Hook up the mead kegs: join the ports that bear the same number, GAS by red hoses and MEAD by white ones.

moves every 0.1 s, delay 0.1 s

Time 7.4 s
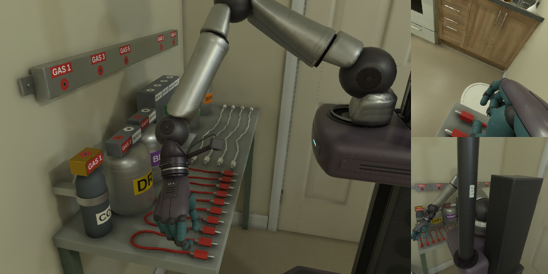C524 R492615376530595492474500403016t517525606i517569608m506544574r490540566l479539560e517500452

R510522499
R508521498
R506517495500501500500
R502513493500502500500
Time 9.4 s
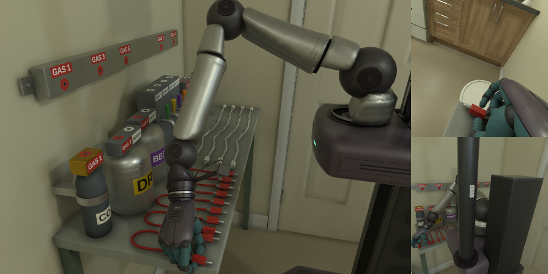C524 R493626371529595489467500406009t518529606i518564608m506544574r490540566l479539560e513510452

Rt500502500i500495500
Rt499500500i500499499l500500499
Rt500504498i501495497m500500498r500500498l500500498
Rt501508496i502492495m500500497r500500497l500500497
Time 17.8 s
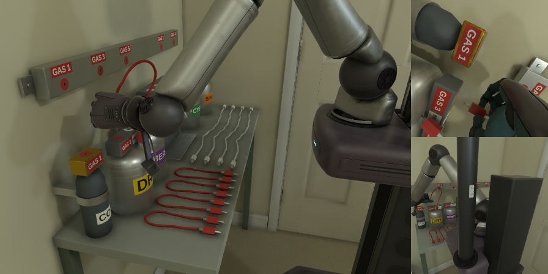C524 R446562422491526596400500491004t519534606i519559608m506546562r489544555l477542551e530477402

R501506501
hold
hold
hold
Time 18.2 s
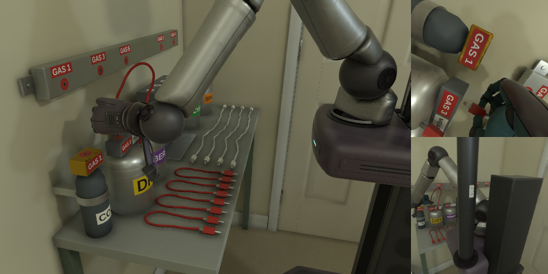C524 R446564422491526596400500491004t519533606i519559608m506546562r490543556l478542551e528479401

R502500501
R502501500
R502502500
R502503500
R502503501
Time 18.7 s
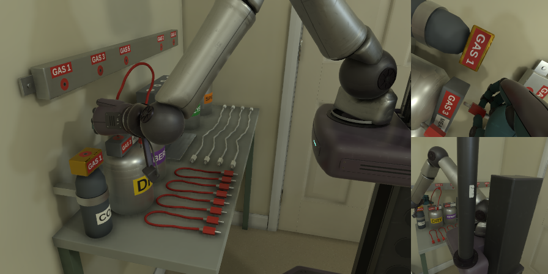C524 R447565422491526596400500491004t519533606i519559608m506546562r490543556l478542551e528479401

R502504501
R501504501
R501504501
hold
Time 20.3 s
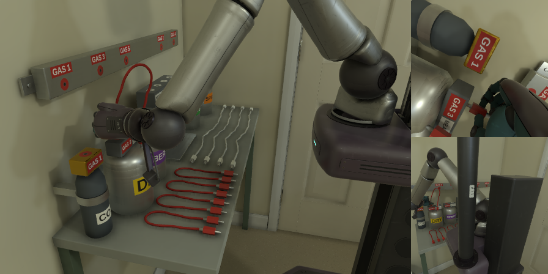C524 R447567421491526596400499491002t518535605i518559608m506546562r490543556l478542551e527481401

R506513500
R506512500
R506512500
hold
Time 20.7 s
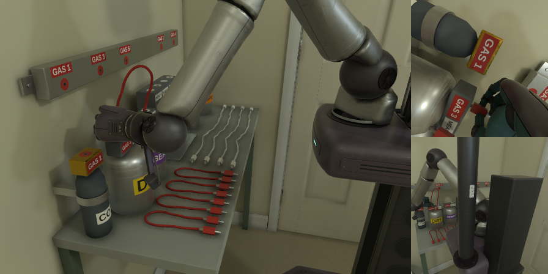C524 R447568421491526596400498491001t517537605i518560608m506546562r490543556l478542551e526482400

hold
hold
hold
R505511500
R504512500
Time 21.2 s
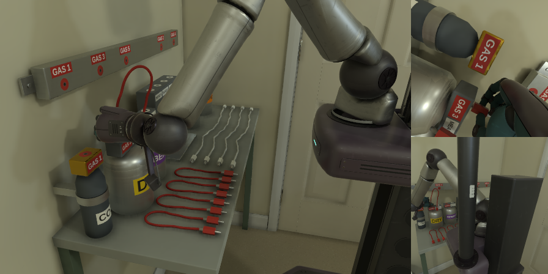C524 R447569421491526596400498492001t516538604i518561608m506546562r490543556l478542551e526482400

R504513500
R504513500t506523484i507471478
hold
hold
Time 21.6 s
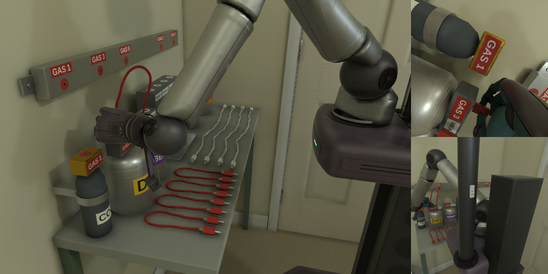C524 R448570421491526596400498492001t515538604i518562608m506546562r490543556l478542551e526483400

R504509500500500498500
hold
hold
hold
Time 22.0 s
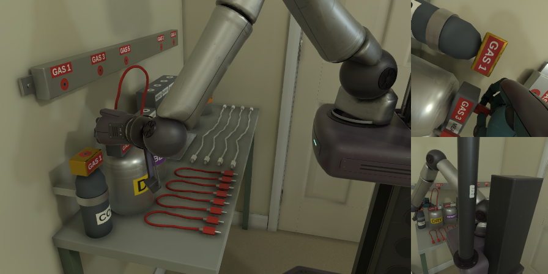C524 R447570421492526596400498492000t514538604i518562608m506546562r490543556l478542551e526483400

R504507500t507521486i507471480
R502505499t506517490i506474484m500500499r500501499
R501503499t505513493i505478488l500501499
R500502499t505509496i504482491m500500498r500501498
Rt504506498i503487494
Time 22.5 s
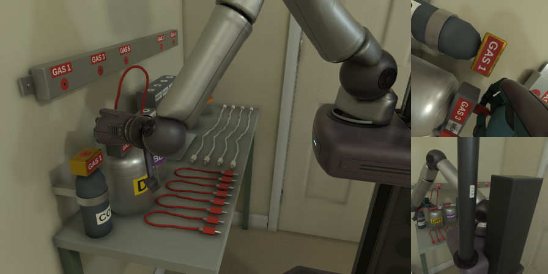C524 R447570421492526596400498492001t515537604i518561609m506546562r490543555l477542551e526483400

R501502500t503504498i502490495m501500500l501500500
R501502500t503504498i502492496m500500501r500500501
R501502500t502503499l501499501
R500500500i501493497m500499502
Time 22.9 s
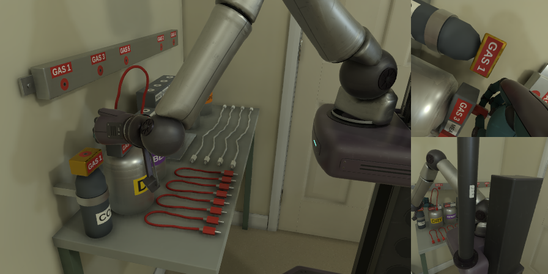C524 R447570421492526596400499492003t515535605i518560609m507546561r490544554l478543550e526483400

Rt502503499i500494497r500499501l501499501
R501499500t502502499m500499502r500499502l501499501
Ri501495498m500500502r500499502l501499502
R501500500m500500503r500499502
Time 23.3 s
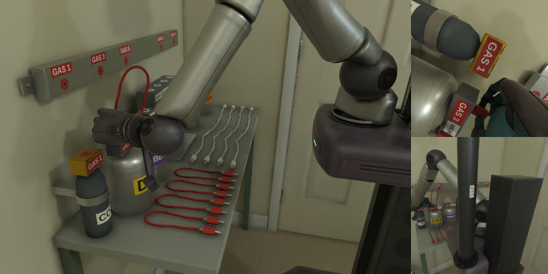C524 R447570421492526596400500492004t516534606i518560609m507545563r490543556l478541551e526483400

Rr500499502l500500502
hold
Rm500499501r500500501
Rm500499501r500500501
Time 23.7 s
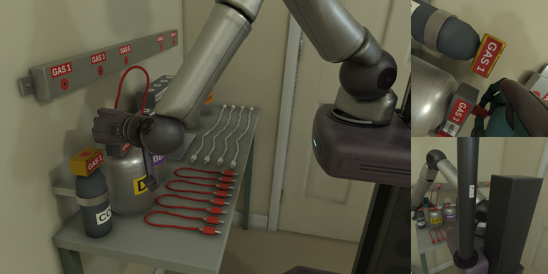C524 R446570421492526596400500492004t516533606i518560609m507545566r490542559l478541554e526483400

hold
Rm500500501l501499501
Rt501502499
hold
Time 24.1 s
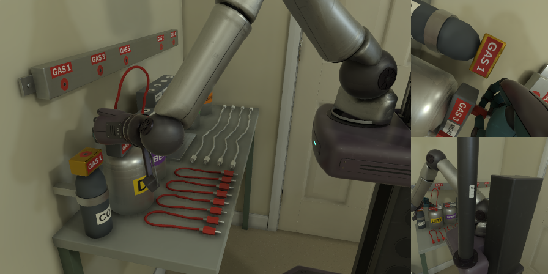C524 R446570421492526596400500492003t516533606i518560609m507544567r490542560l479540554e526483400

hold
hold
hold
Rt500501500i500498499
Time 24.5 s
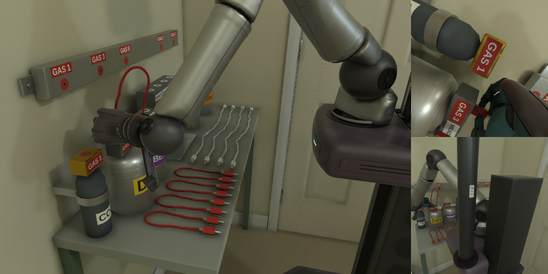C524 R446570421492526596400500492004t516533606i518560609m507544568r490542560l479540555e526483400

Rt501500500i500499500
Rt500498500i500502500
Rt500495501i500504500
Rt500492501i499509498m500500502r500500502l500500501
Ri499507498m500500504l500500502
Rt501498500i499503499m500500505r500500502
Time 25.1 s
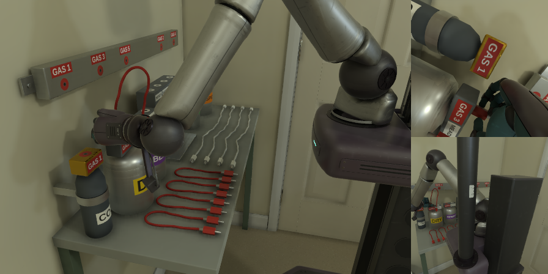C524 R446570421492526596400500492011t516528607i518565609m507544568r490541560l479540555e526483400

Rt501501499r500500502l500500502
Ri500499500m500500502r500500502
Rm500500502r500500502l500500502
R502498500
R502498498m499500502r500499501
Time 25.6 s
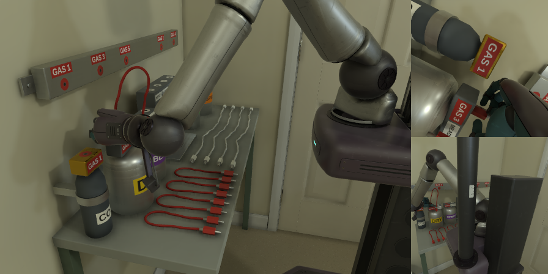C524 R446570421492526596400500492014t517526606i517568608m507543573r490541564l478540558e526483400

R503496492500499500500r500499501
R505494484r500499501l501499501
R508492479499495501500
R512491479498490502500m500500499r500500501
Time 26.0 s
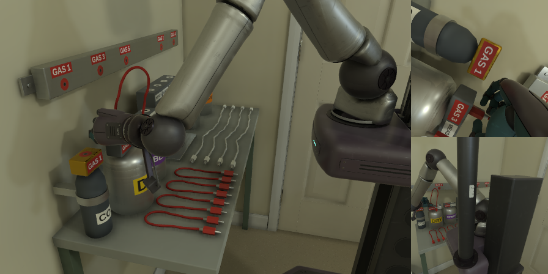C524 R447569418491526596400500491014t517527606i517568608m506543575r490540565l479539559e526482399

R516490485497484503500
R519489492497479504500
R521490497497476504500
R522491499496474504500
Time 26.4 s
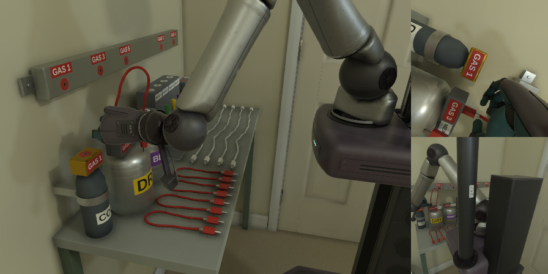C524 R451566413474528593403496474014t517527606i517568608m506543574r490540566l479539560e531477399

R522492500496474503500e522475521
R522494501496474502500
R522496503497473501500
R521499503498473499500
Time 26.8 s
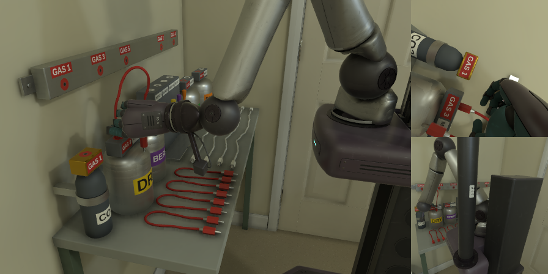C524 R456564412449530581414492449014t517527606i517568608m506543574r490540566l479539560e538469405

R521501505499473498500
R520503506499473497500
R520505510499473497500
R520509515499473497500
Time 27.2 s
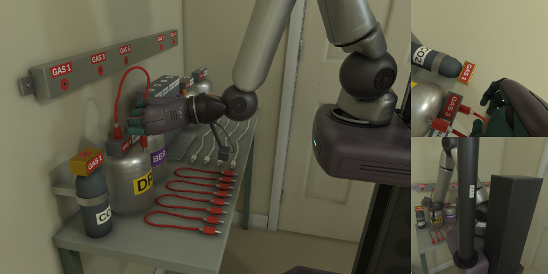C524 R461564413429532563432492427014t517527606i517568608m506543574r490540566l479539560e543464412

R520512519499473497500
R520515523499473497500
R518515522500475497500
R515513519500479497500
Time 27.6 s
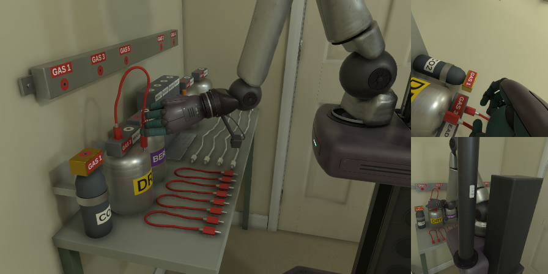C524 R466568417415534540455493411014t517527606i517568608m506543574r490540566l479539560e543463422

R512509513500485497500
hold
hold
hold
